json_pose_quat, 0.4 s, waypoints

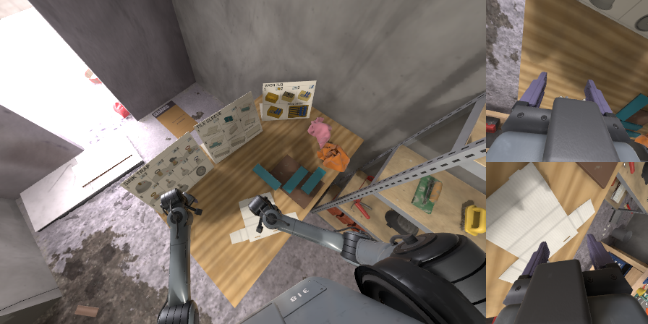R 244 -208 142, -23 -33 -92, -49 -77 40, 76. L 446 147 203, 0 0 -100, 50 -87 1, 76. Base. Camera 213 -27 1047, 36 -18 -91, -45 -89 0
{"right": {"position": [0.244, -0.208, 0.142], "rotation": [0.194, 0.940, -0.274, -0.066], "gripper": 0.076}, "left": {"position": [0.446, 0.147, 0.203], "rotation": [0.003, 0.966, 0.259, 0.001], "gripper": 0.076}, "base": [0.000, 0.000, 0.000]}

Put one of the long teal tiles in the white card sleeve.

{"right": {"position": [0.244, -0.208, 0.143], "rotation": [0.193, 0.940, -0.274, -0.066]}, "left": {"rotation": [0.001, 0.966, 0.259, 0.001]}, "base": [0.009, -0.108, 0.253]}
